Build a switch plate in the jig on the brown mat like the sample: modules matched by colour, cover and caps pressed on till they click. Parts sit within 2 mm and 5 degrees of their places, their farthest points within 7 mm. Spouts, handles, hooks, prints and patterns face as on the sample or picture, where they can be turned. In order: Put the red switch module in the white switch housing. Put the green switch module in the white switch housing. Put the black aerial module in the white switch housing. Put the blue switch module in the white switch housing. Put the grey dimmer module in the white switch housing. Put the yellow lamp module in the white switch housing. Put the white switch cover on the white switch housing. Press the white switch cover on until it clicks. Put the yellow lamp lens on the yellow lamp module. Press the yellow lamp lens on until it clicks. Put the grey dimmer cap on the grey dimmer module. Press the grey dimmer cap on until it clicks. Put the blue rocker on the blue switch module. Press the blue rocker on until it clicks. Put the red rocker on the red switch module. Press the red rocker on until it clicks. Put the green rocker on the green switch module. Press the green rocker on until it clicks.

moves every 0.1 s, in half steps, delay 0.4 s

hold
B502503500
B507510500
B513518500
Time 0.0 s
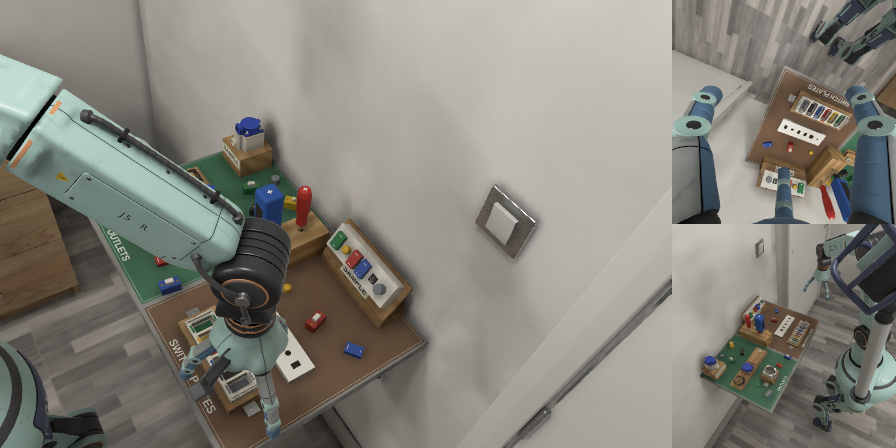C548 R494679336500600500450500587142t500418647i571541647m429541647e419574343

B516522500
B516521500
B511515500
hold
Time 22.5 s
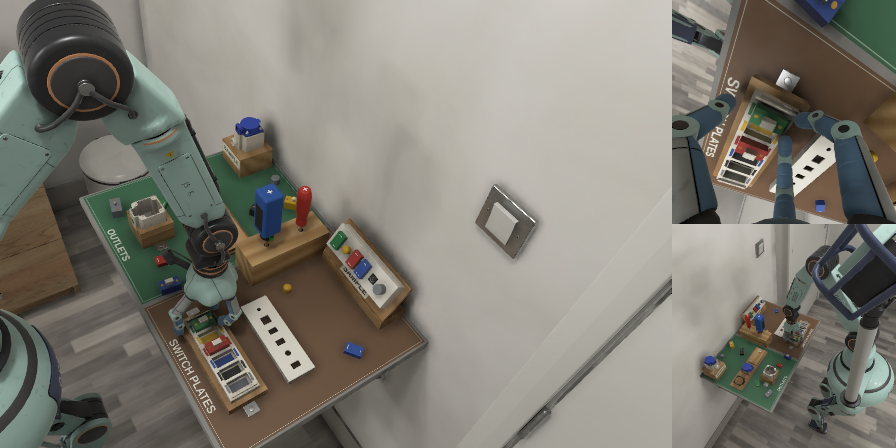C548 R473733393500600497583501556054t500436646i518511646m484511646e442591380

Ri495495499
R500498500i495494498
R499488498i496494497
R498478501i499495497
R498470514500504500500i502500500
R495472534500510500500i504504501
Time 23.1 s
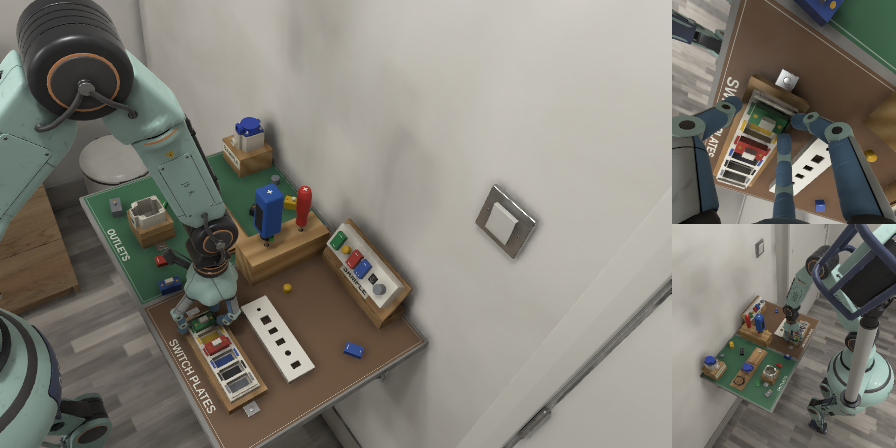C548 R473733393500600498583501556047t500440647i514509647m485509647e442591380

R491478561500520500500
R487484583500528500500i502504501
R485490593503532501500i501502501
R483496599503532501500
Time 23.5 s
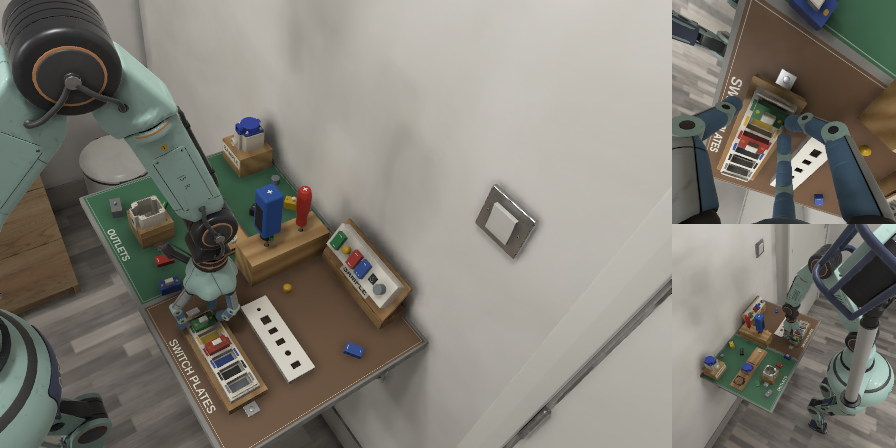C548 R473729394500600498584501555043t500440647i511504644m485509647e439588379

R485500598502532499500
R486500599502534499500
R492500601503536501500
R499500602503536501500
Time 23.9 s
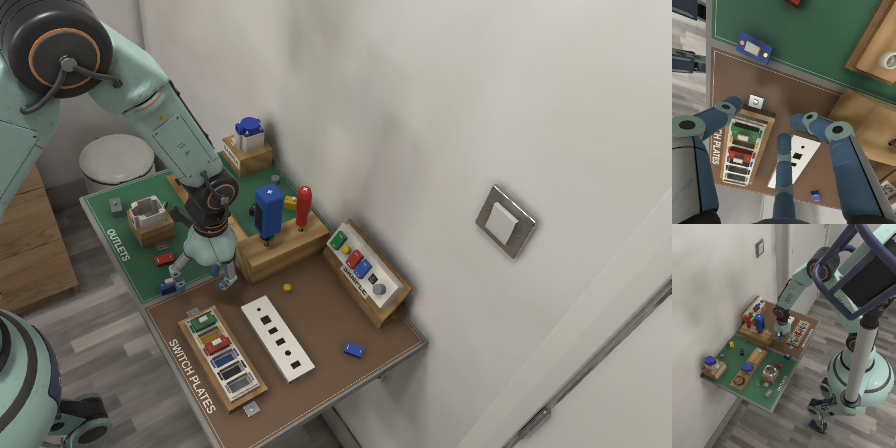C548 R470725413500600498594501535047t500440647i515508646m485509647e434589387

R511500600502536499500
R524500594502534499500
R544502585502534499500
R562502572502532499500
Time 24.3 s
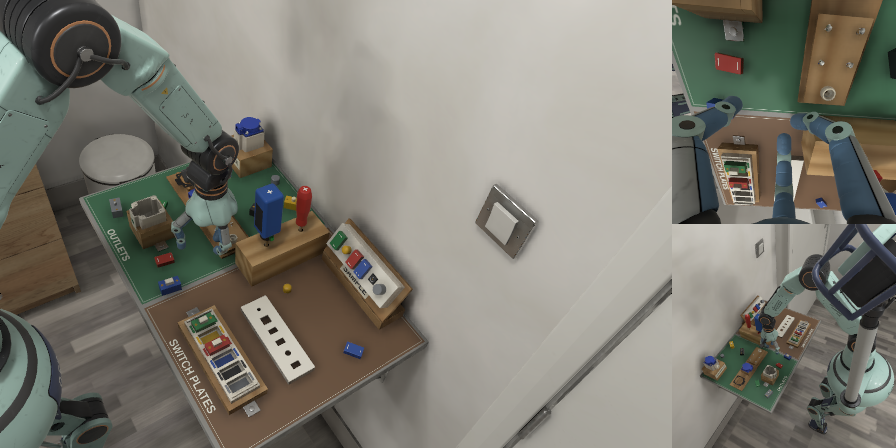C548 R467725435499600499600501510047t500440647i515509647m485509647e433594398

R575504558502528499500
R580506546502524499500
R570514536502518499500
R555520528502514499500
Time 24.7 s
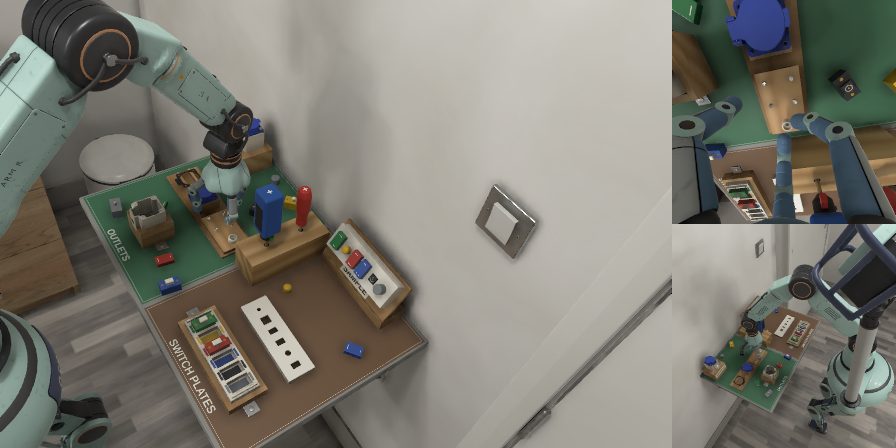C548 R475725455499600499599500483047t500440647i515509647m485509647e437604407

R533522517501510497500
R515518508
R505510502
R500502500502500499500
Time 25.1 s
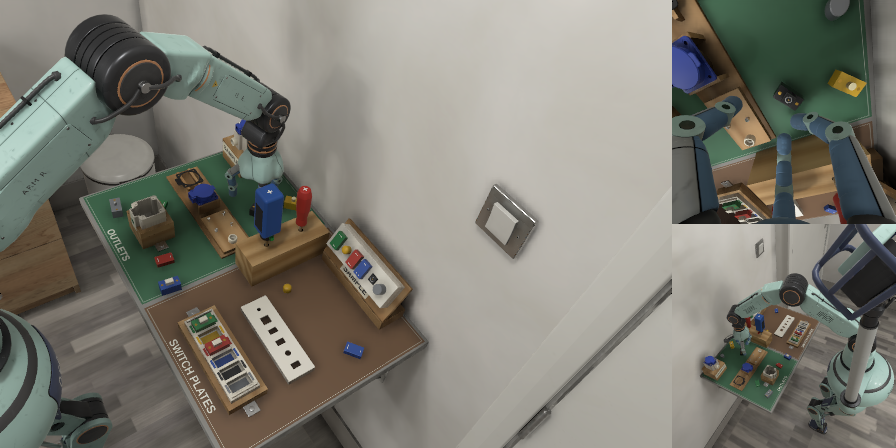C548 R490727465499600499594501467047t500440647i515509647m485509647e444617411

R500500500
hold
hold
hold
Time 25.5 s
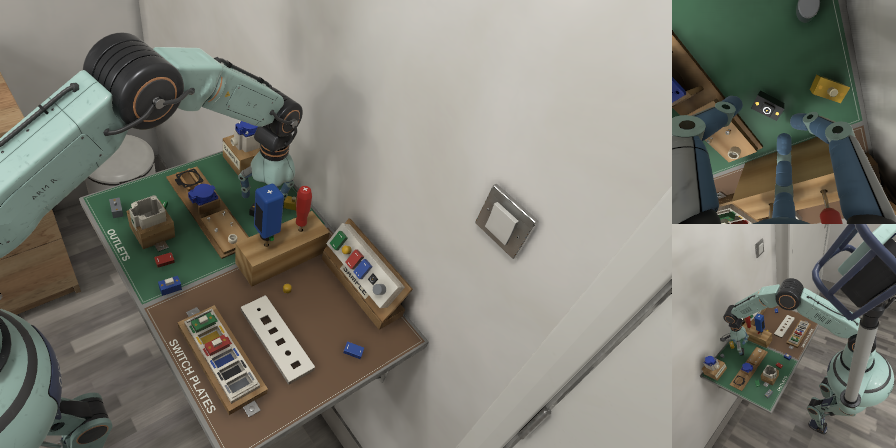C548 R494730466500600500593500464047t500440647i515509647m485509647e446620412

R497512499
R497524499
R498528501
R500528500
R500522500
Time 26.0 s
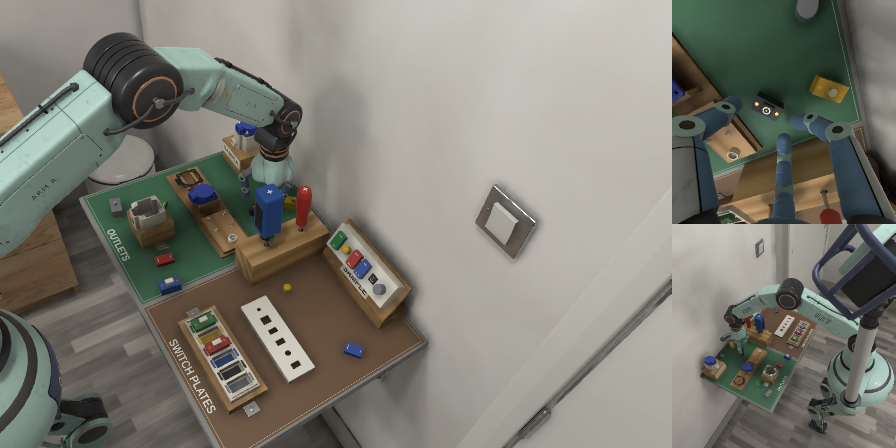C548 R494730466500600500593500464047t500440647i515509647m485509647e446620412

R500512500
R500506500
hold
hold
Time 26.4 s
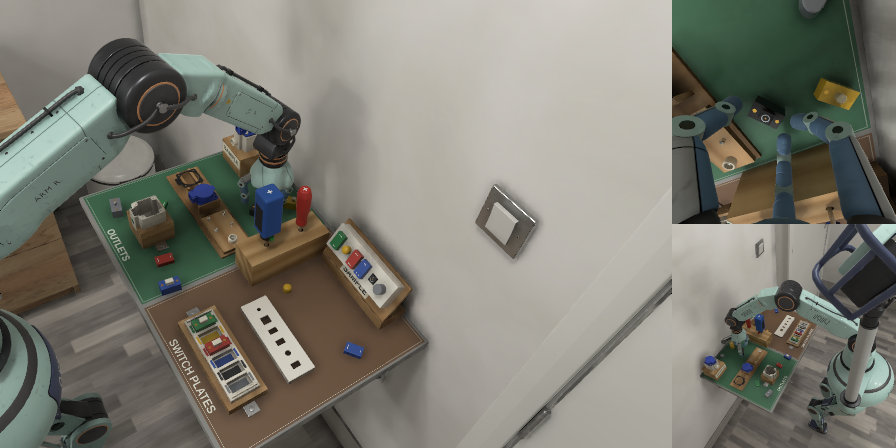C548 R494736466500600500593500464047t500440647i515509647m485509647e447624413

hold
Rt500515500i494496500m506496500
hold
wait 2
Rt500505499i496498499m503498499
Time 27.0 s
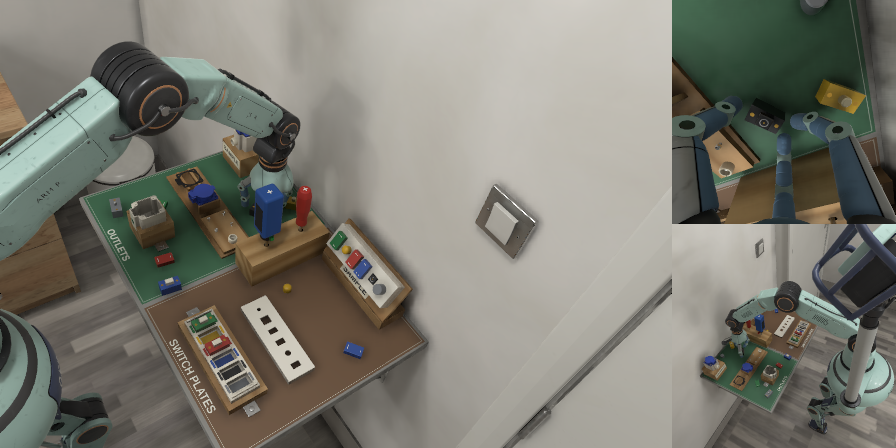C548 R494737466500600500593500464047t500440647i515509647m485509647e447624414

Rt500507499i494497498m505497498
Rt500509498i493496497m506496497
Rt500510499i493495497m506495497
Rt500511499i494493497m505495497
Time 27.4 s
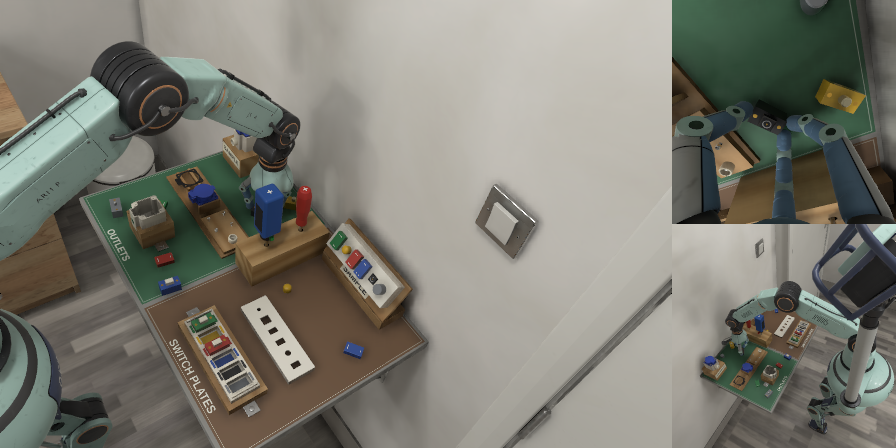C548 R494737466500600500593500464031t500452647i510506647m490506647e447624414

Rt500511499i496492496m505494496
hold
hold
R499486498
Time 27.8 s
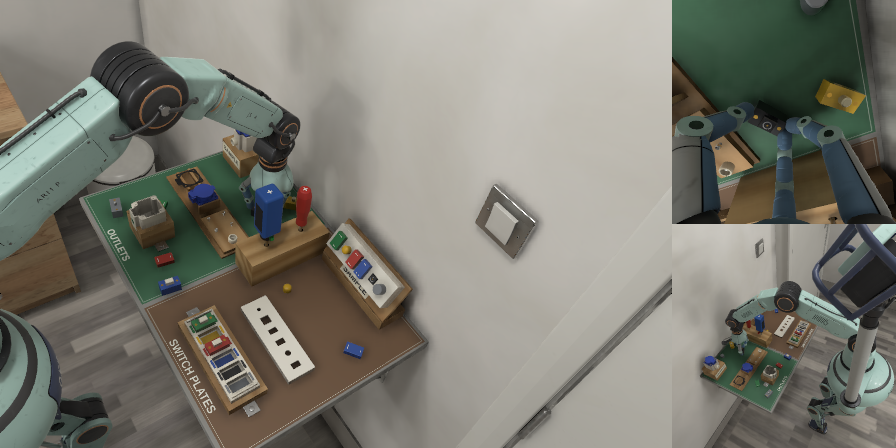C548 R494737466500600500593500464027t500454647i507506647m492506647e447624414

R498468496
R487446484
R473434469
R456440450
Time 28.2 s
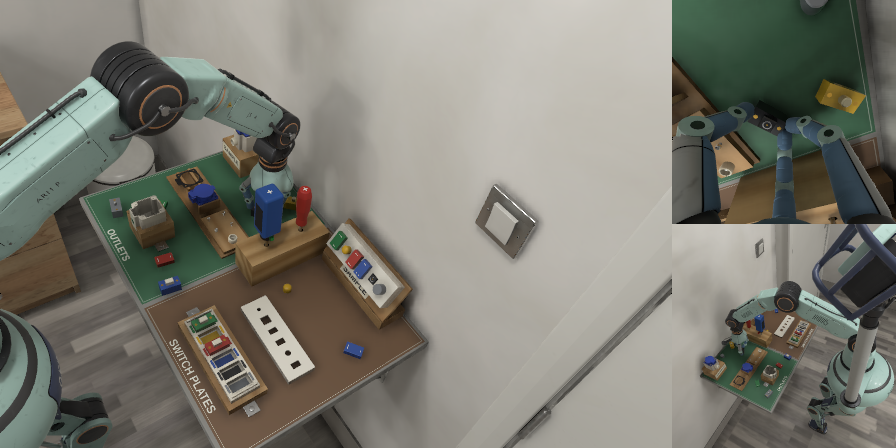C548 R494736466500600500593500464027t500454647i508506647m493505646e447623413

R443454433
R435470423
R433482418
R434492415
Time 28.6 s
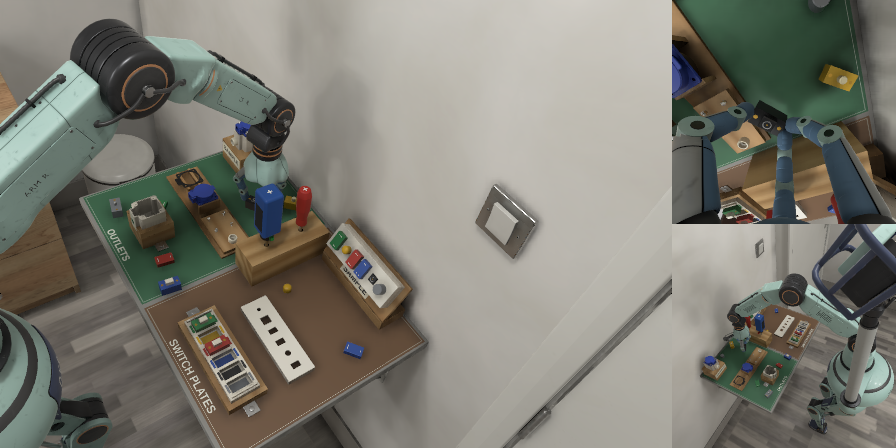C548 R488724460501600501593500464027t500454647i508506647m493505646e442609407

R437498413498496501500
R448500408498490501500
R459498404499486503500
R475498400499480503500
